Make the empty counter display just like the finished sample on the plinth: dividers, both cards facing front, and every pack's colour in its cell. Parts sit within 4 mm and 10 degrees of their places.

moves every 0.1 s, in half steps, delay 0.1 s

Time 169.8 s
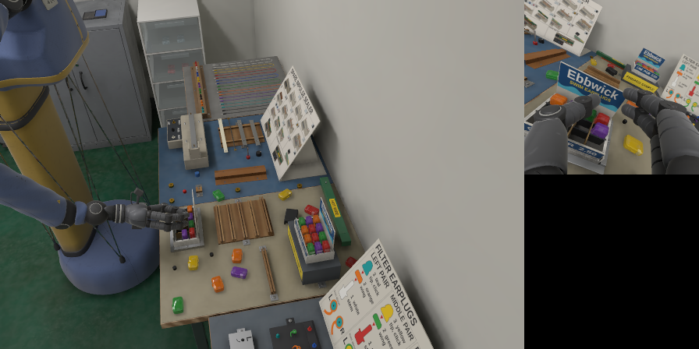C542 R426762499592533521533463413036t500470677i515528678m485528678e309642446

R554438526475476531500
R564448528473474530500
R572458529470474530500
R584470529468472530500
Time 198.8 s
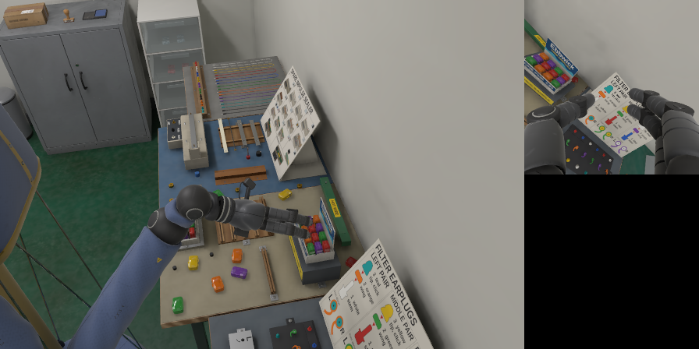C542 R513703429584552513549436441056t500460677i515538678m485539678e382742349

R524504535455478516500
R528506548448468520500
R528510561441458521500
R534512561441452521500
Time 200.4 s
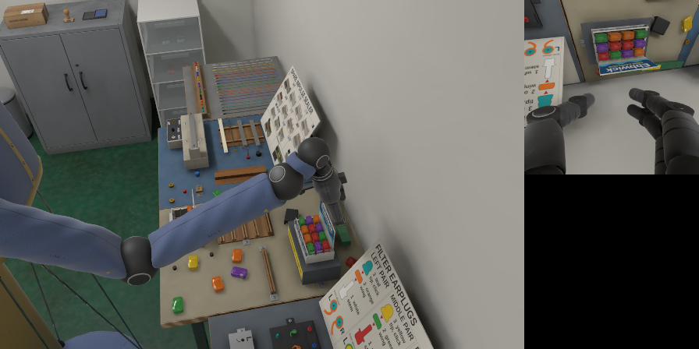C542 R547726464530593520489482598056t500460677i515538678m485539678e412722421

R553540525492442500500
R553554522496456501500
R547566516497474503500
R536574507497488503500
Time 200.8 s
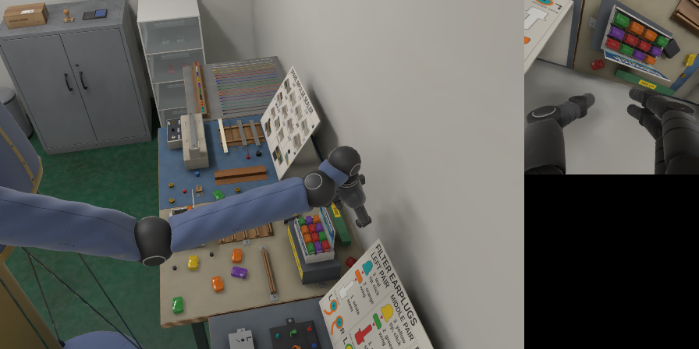C542 R558737470519595525452486587056t500460677i515538678m485539678e424710427

R524576500498498504500
R514576495500502506500
R510574493498502504500e522488477
R509572495498502504500
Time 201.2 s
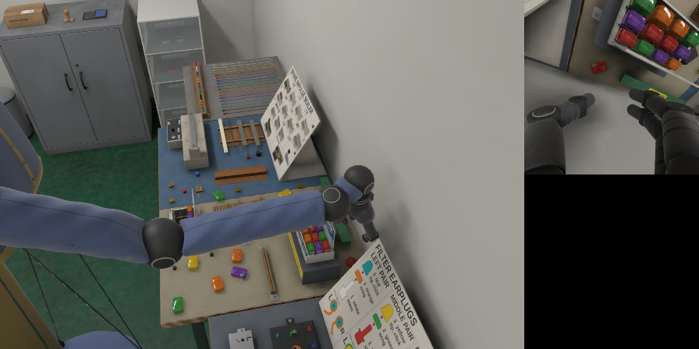C542 R563753470513596525449485585056t500460677i515538678m485539678e431705422

R506570495498502504500
R505564493497498503500
R503556494497494500500
R503546494497490497500
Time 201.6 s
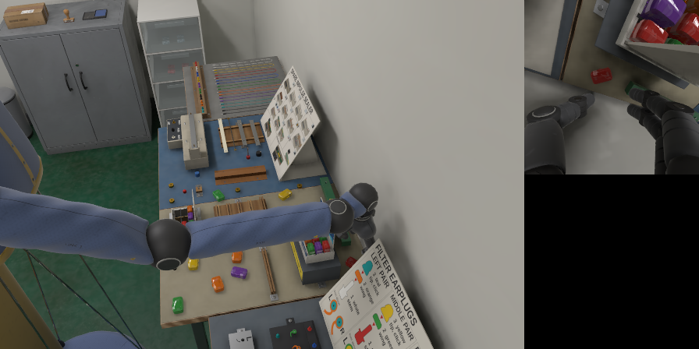C542 R565770470508597523448485584056t500460677i515538678m485539678e435702418

R502538496497488494500
R501524499497492494500
R501512501497496497500
hold
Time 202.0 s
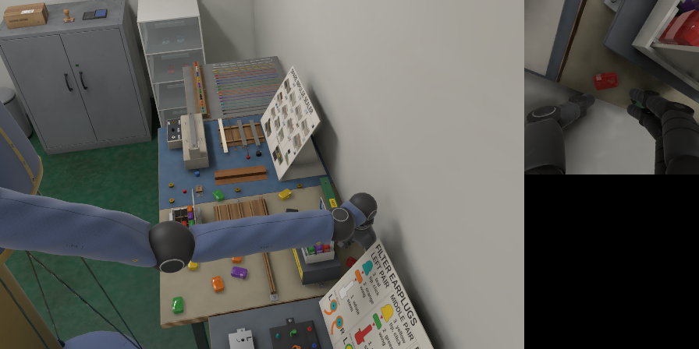C542 R566779469509597522441488580056t500460677i515538678m485539678e437700415

hold
R496498501
hold
hold
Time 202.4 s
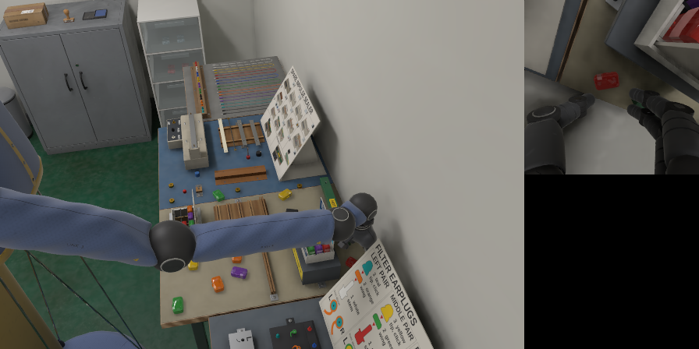C542 R566779469509597521441488580056t500460677i515538678m485539678e438700415

hold
hold
R496494501
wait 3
R494506497
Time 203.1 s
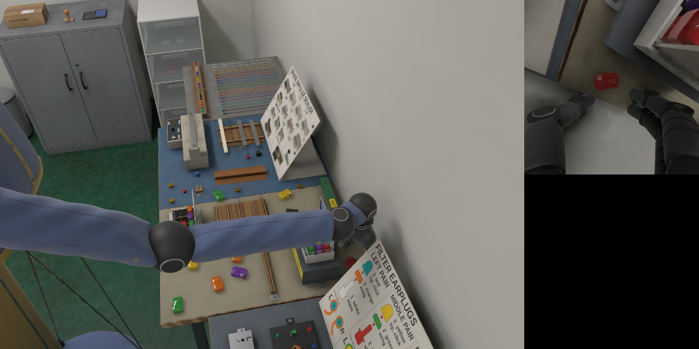C542 R566779469509597521441488580056t500460677i515538678m485539678e438700415

R493518493
R492528491
R493532493
R494526497
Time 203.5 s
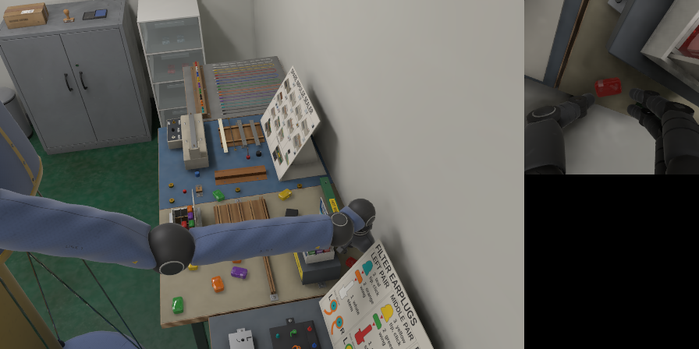C542 R565784467509597521441488580056t500460677i515538678m485539678e438701414

R497514500
R497504500
hold
hold
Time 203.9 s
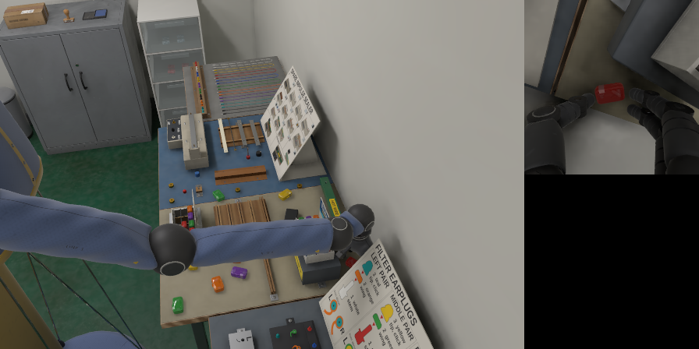C542 R565788467509597521441488580056t500460677i515538678m485539678e438700413

hold
R496498501t500505500i500495500m500495500
hold
Rt500505500i500495500
Rt500501500i500499500m500501500
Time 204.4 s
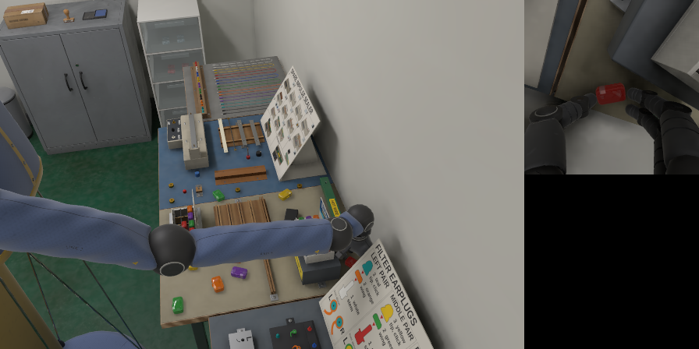C542 R565788467509597521441488580048t500464677i515534678m485535678e438701413

Rt500506498i500496499m500496499
Rt500512497i500491498m500492498
Rt500516495i500488497m500488497
Rt500512497m500492499
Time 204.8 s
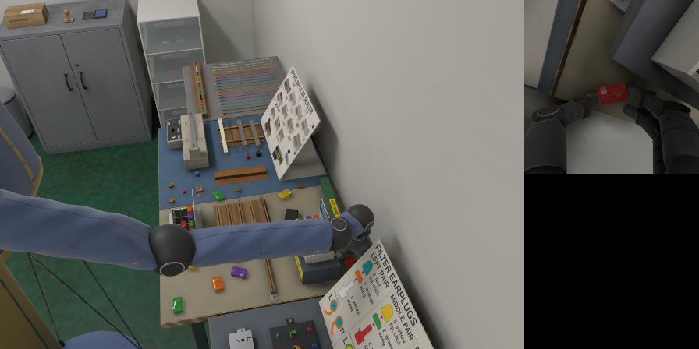C542 R565788467509597521441488580040t500469676i515534678m485529676e438701413

R497492503t500510498i500488498
R497488503t500506499i500489498m500500501
R497484503t500503499i500491498m500503501
R497482500t500501500i500492499m500505501
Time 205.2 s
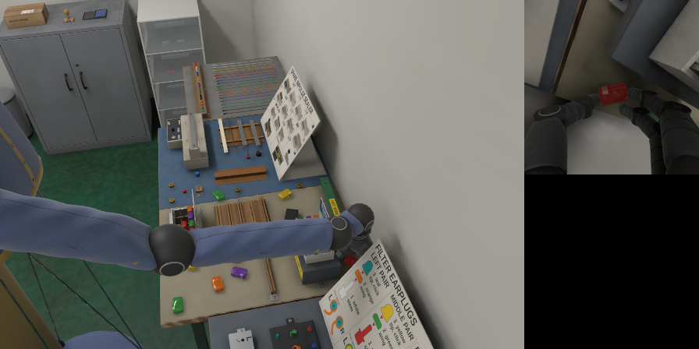C542 R565787467509597521441488580037t500470676i515535678m485524676e438701413

R497484500t500501500i500493499m500505501
R496488501500498500500t500501500i500495499m500504501
Rt500501500m500503501
Rt500501500i500496499
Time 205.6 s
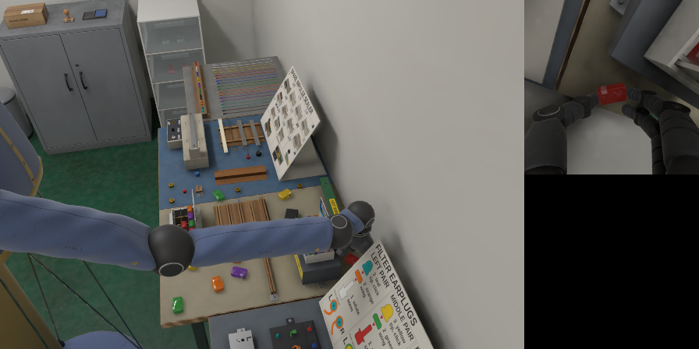C542 R565784467509597521440488579041t500468676i515534678m485529677e437701413

Rt500501500
hold
Rm500501500
R499494501e499494511
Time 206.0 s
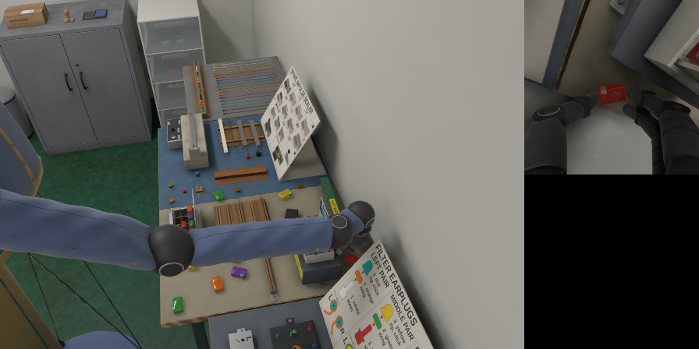C542 R565784467509597521440488579042t500467677i515534678m485530678e437701413

Re493498520
Rt500502499i500496499
Rt500503499i500495499m500499500e498494513
Rt500504499e498494515
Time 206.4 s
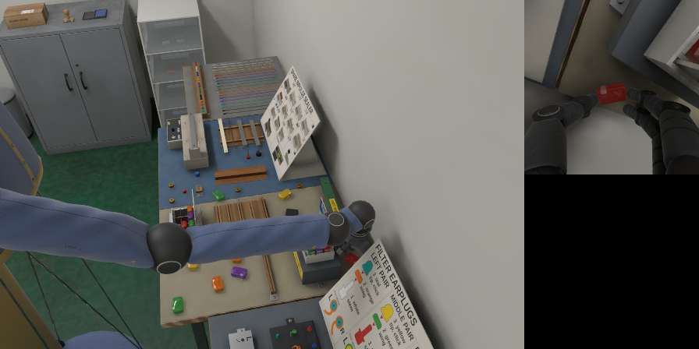C542 R565784467509597522440488579043t500467677i515534678m485531678e435703416

R496492501499500499500t500505499i500494499m500498499
R494484503
R494470500499502499500t500504499m500499500
R493454498i500495499
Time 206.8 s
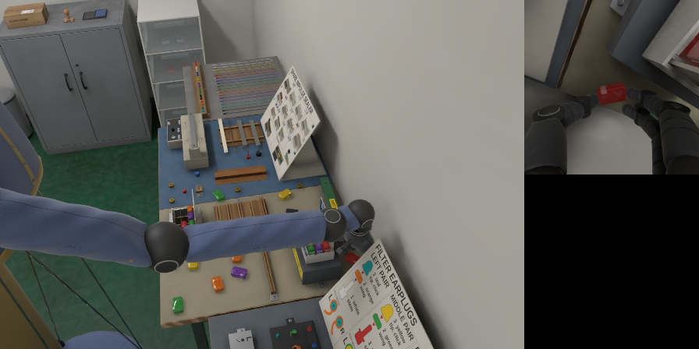C542 R565783467510597522440488579041t500468676i515534678m485529677e433704418

R493440498t500503499
R494428497m500501500
R494416500t500502500
R496410501i500496499
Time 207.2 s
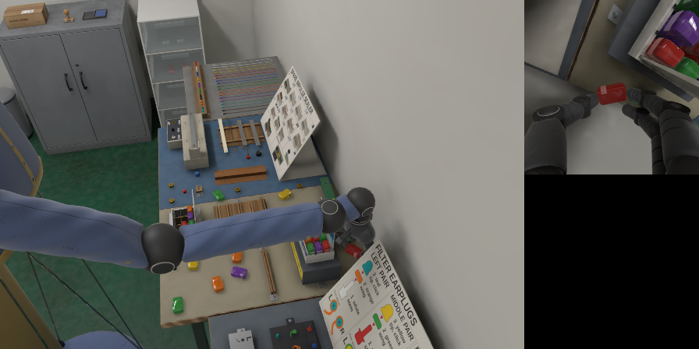C542 R564768466511597522441489580042t500467676i515534678m485530677e431707419

R493402501500500500500i500495499
R489398502500500497500t500503499
R480396502502504493500
R470398500503508489500
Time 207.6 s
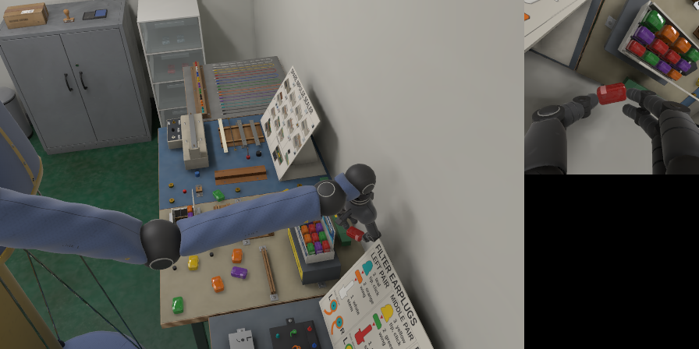C542 R562747466513597522441490580042t500467677i515533678m485530677e429707422

R447416492505516487500
R424436482508526485500t500504499i500494499m500499500
R403466474509534486500e409584472
R389494471509538492500e403586450
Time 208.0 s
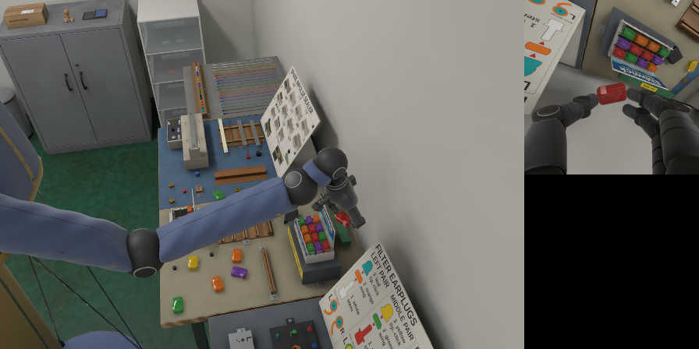C542 R550730462528593524454492588042t500467676i515533678m485530677e416718424

R388524470506540500500
R392546468504542507500i500495499
R399564470502544514500
R405574473501546518500
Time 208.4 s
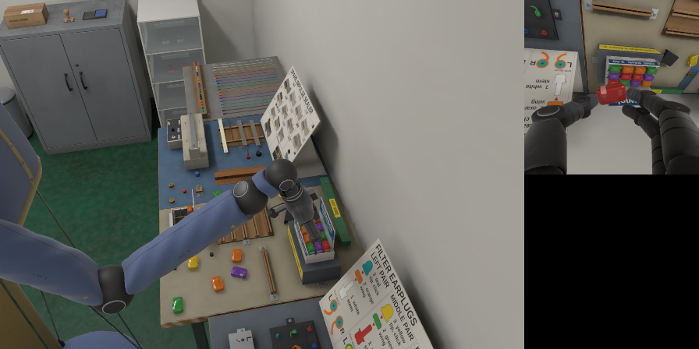C542 R526736455534592518483487598041t500467676i515533678m485529677e396736410

R411580473499544520500t500503499
R413584473499542520500
R415588475499532517500m500501500
R418590475499520511500
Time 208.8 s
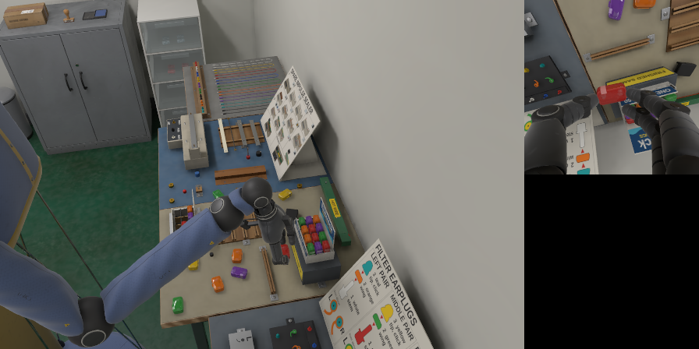C542 R508752450527596509514487598042t500467676i515533678m485529677e385744393

R420594475500510506500t500504500i500494499m500499500
R422594477500504503500t500505499
R432586479
R445576485t500504499i500495499
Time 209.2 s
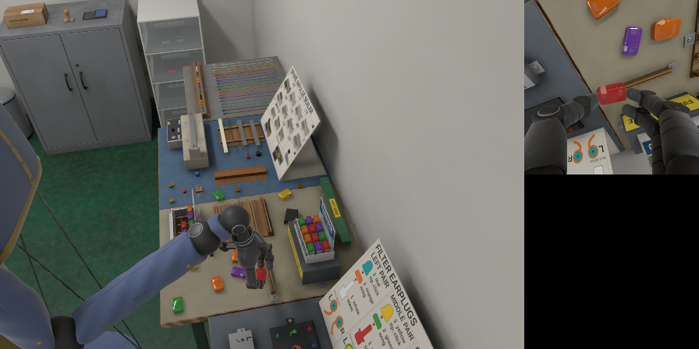C542 R489775444523597506524488596041t500468677i515533678m485529677e367750384

R465558491t500502500m500501500
R483538496i500496499m500502500
R494520500
R496508501t500502499
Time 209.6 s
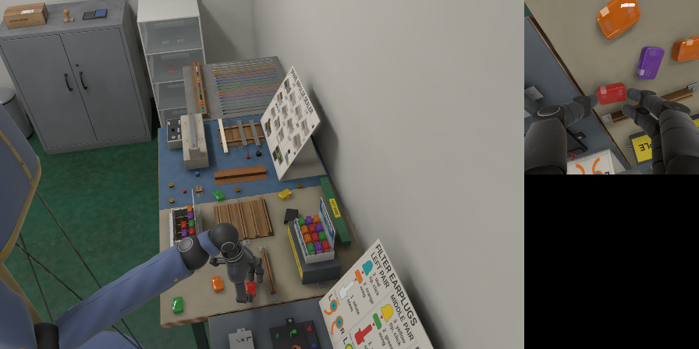C542 R483787442523597506524488596042t500467677i515533678m485530677e356753381

R497502500
hold
Rt500504499i500495499m500499500
Rt500506499i500494499m500498500
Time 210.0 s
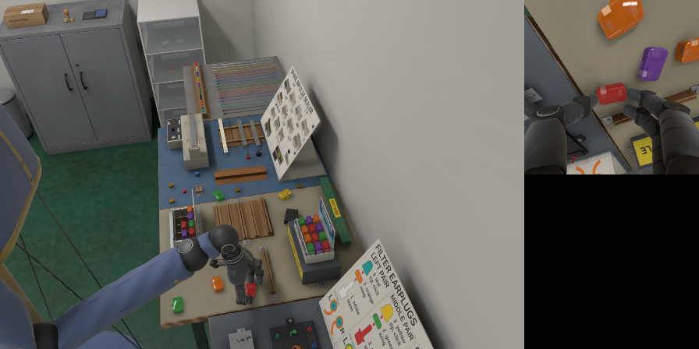C542 R483788442523597506524488596043t500467676i515533678m485530677e355753381

Ri500493499m500497500
Rm500498500
Rt500503499i500494499m500501500
R499498501t500502500i500495499
Rt500501500i500496499m500502500
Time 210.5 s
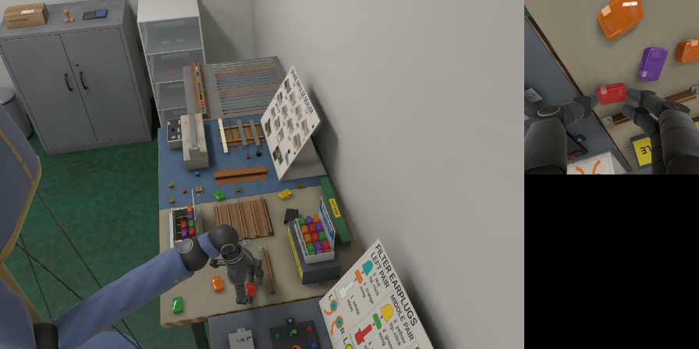C542 R483788442523597506524488596040t500468676i515534678m485528677e355753381

Rm500502500
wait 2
Ri500498499
Rt500501500i500499500
Rt500499500i500501500
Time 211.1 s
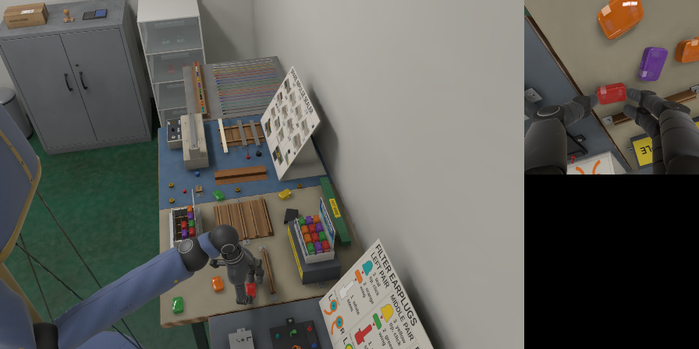C542 R483788442523597506524488596043t500467677i515534678m485531677e355753381

Rt500497500i500502500m500502500
Rt500496500i500504500m500504500
Rt500494500i500505500m500506500
Ri500503500m500505500
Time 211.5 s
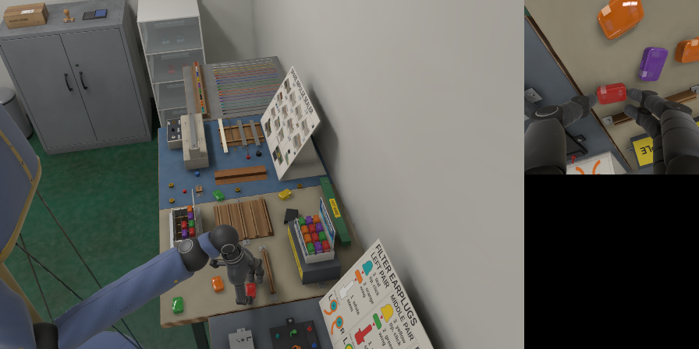C542 R483788442523597506524488596049t500463677i515537678m485533678e355753381

hold
Rt500499500
R499496501m500501501
R499494501
R499492501m500501500
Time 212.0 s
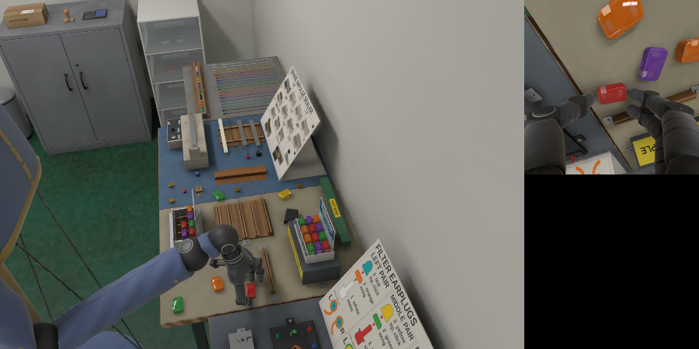C542 R483788442523597506524488596056t500460677i515539678m485538678e355753381

R499488501
R499478501
R497474503
R499478501
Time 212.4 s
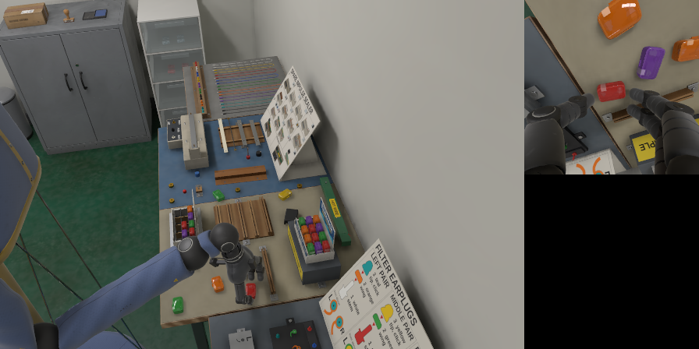C542 R483785442523597506524488596056t500460677i515539678m485538678e356753381

R499486501
hold
hold
R499496501501506501500t500502500i500498500m500499500
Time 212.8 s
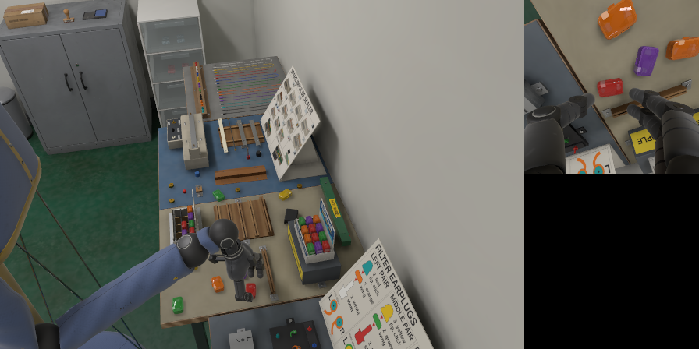C542 R483782442523597506524488596056t500460677i515539678m485538678e357753380

R499492501501512501500t500506500i500495500m500490500
R498486504500526506500
R497482506501542510500t500506500i500495500m500495500
R497480508504560513500t500505500i500495500m500497500
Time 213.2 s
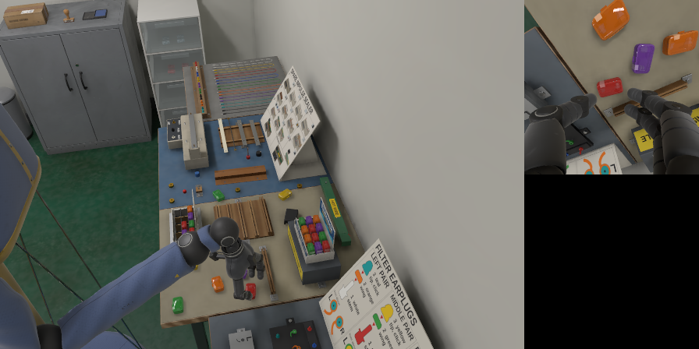C542 R483781442521598504535488593046t500464677i515535678m485532678e360752379

R497482514504572516500i500495500
R496488520501576516500t500505499m500496500
R493496525499574514500t500501500m500499500
R493500525497564511500
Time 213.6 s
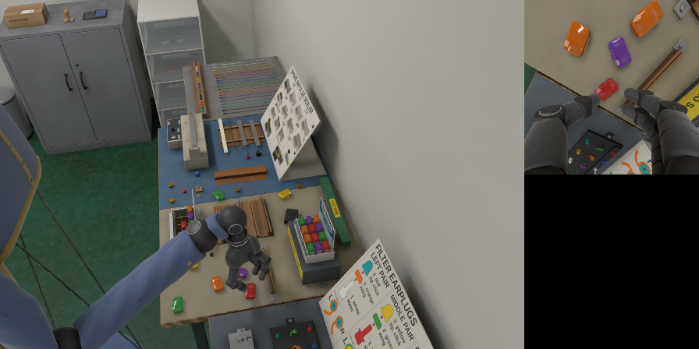C542 R482778444513599499572491569038t500469677i515530678m485529678e374748375

R493502522497550508500t500499500m500501500
R495502515497532506500
R497500511500518503500
hold
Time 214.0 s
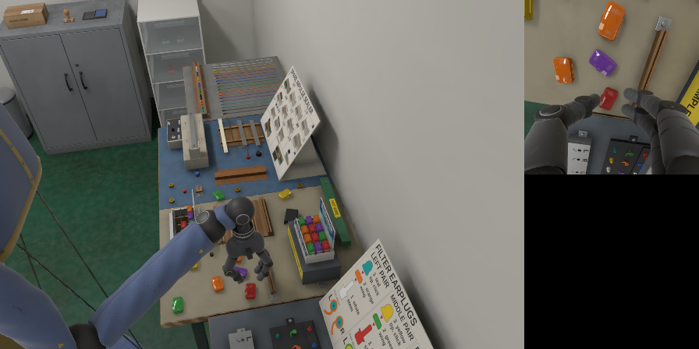C542 R481779449503600493596499529036t500470677i515529678m485528678e384745375

hold
hold
R499510501500502500500
R499524501
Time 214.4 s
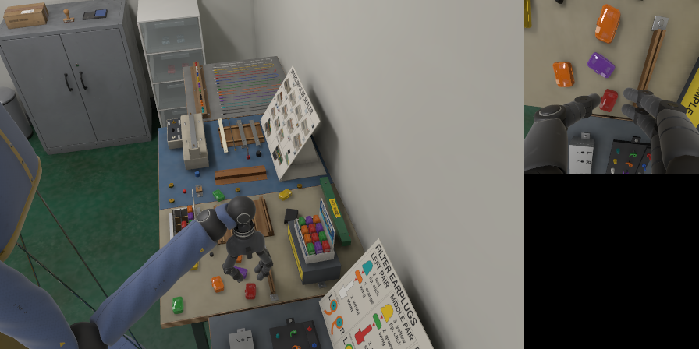C542 R481779449503600493597499526036t500470677i515529678m485528678e384745376

R499534501500502500500
R499536501500502500500
R499528501
R500516503
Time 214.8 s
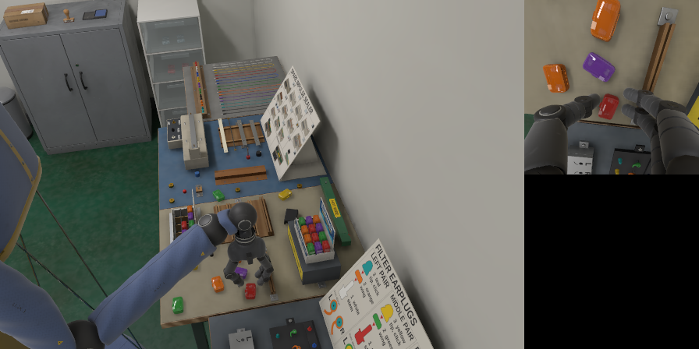C542 R481786449502600493597500524036t500470677i515529678m485528678e381746378

R499506501
hold
hold
hold
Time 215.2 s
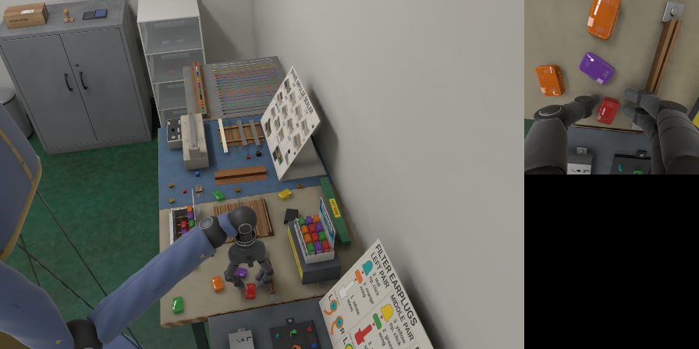C542 R481789449502600493597500524036t500470677i515529678m485528678e380746379

Rt500505500i500495500m500495500
hold
Rt500505500i500495500
Rt500501500i500499500m500500501
Rt500506498i500496499m500496499
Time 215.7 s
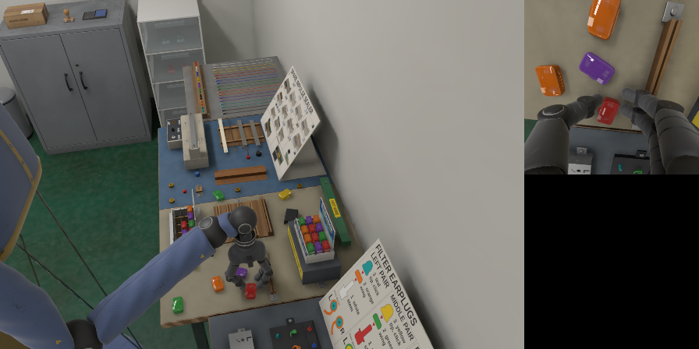C542 R481789449502600493597500524028t500474677i515525678m485524678e380746379

Rt500512496i500491497m500490497
Rt500516494i500487496m500486495
Rt500513496i500491498m500487496
Rt500510496i500496499m500488496e513496496
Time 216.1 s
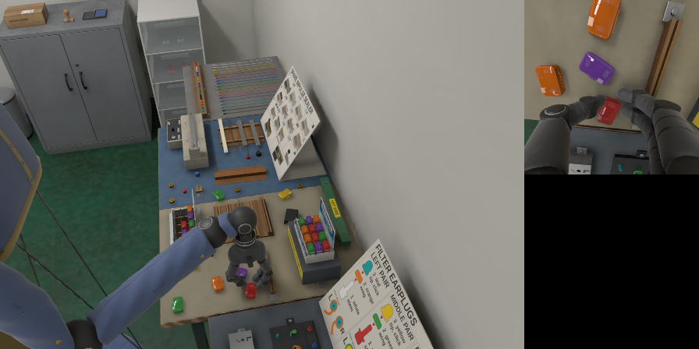C542 R481789449502600493597500524019t500479675i515517675m485524678e380746379

Rt500507498i500501501m500489497
Rt500505499i500503501m500490497e520492492
Rt500502500i500505502m500492498
R499496501t500502499i500505501m500493498
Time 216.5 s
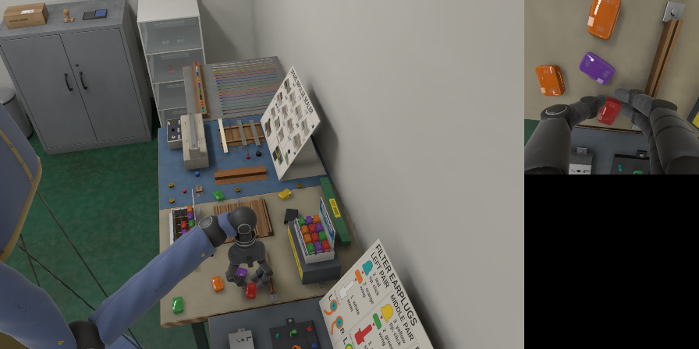C542 R481789450502600493597500524017t500479675i515514675m485525678e383745377

R497494503t500501499i500504501
R494480503503504497500i500503501m500494499
R491464505509508492500t500503499m500493498
R484448512515512484500t500506499i500499500m500492498
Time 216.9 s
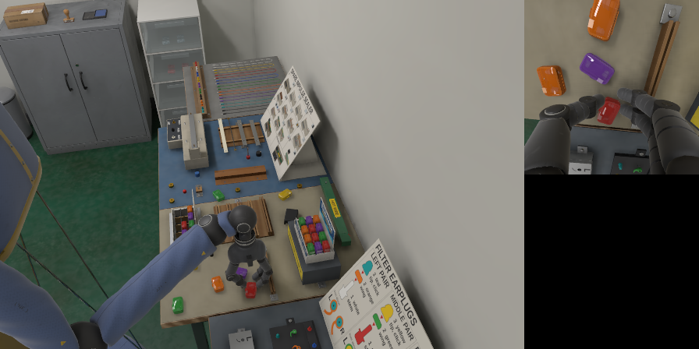C542 R481787450503600494597499523022t500477676i515519677m485524678e384745376

R477432519522518477500t500506498i500498499
R466420525531522472500
R456416532537526469500t500505499i500499500m500493498
R444420543535528468500t500504499
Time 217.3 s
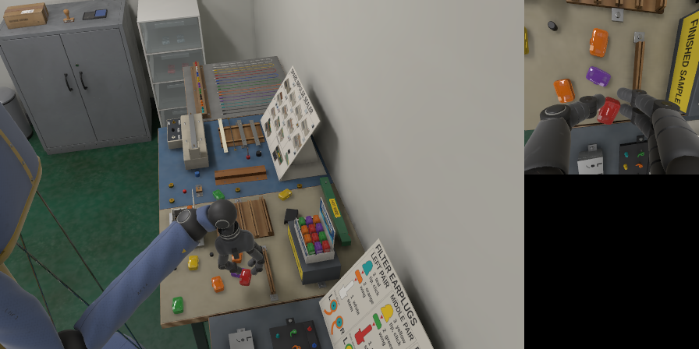C542 R477773454519598510598480508020t500478676i515518676m485524678e373749373

R435426551535528468500
R428436555534526466500t500503499i500501500m500494498
R419446560533528467500
R414458565531530466500t500502500i500502501m500495499e345510541
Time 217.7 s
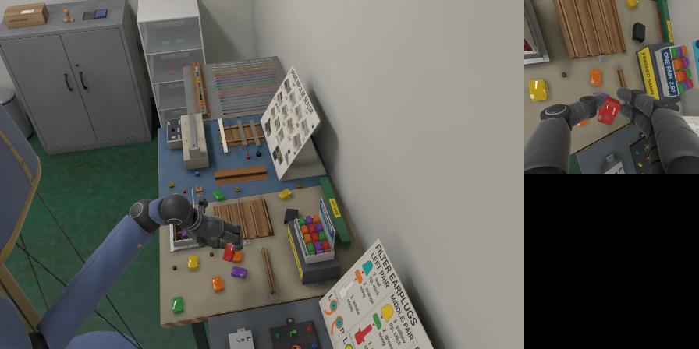C542 R466758462542587527591461484020t500478676i515518677m485524678e349754375

R409468572530532465500e326502550
R406480578529536463500t500503499e368494515
R406490578529538463500e440496476
R412504572527538464500t500502499i500501500m500496499e464496481
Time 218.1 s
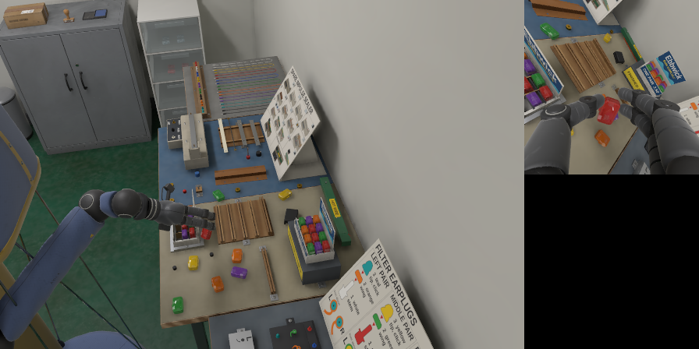C542 R446749479571563531568447450022t500477677i515520678m485524678e319754382

R418514570527538464500e457494515
R420522576527534467500t500501500m500497499e479498533
R423530579524530470500m500496499e504500545
R436540578519522477500t500503499e517500557
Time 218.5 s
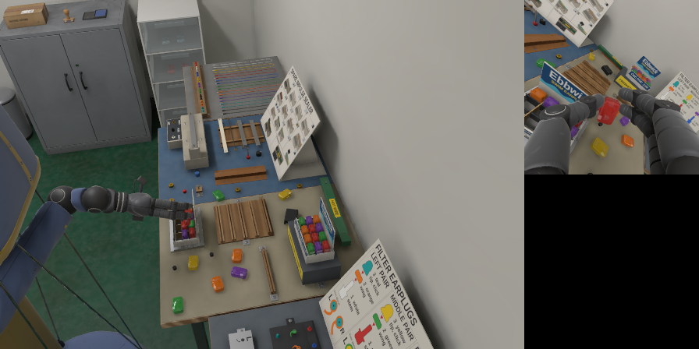C542 R429751494591537518537447423023t500477677i515520678m485524678e312754384

R446552577513514485500e514498563
R464554568506506492500m500496499e513496559
R479550557e519496548
R490538539e530498532
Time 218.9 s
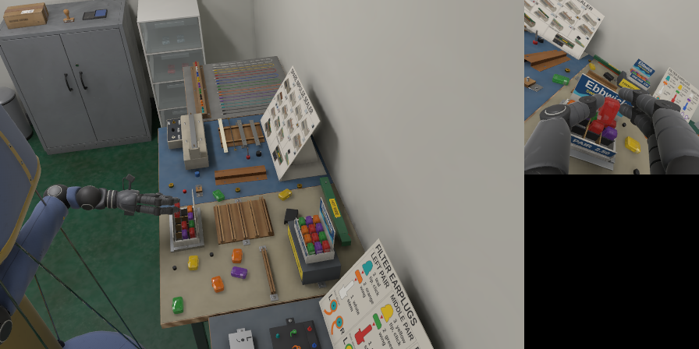C542 R417762509597523510520452415023t500477677i515521678m485524678e315753397

R498522521e532500517
R501510510i500499500m500495499e522502507
Re510502502
hold
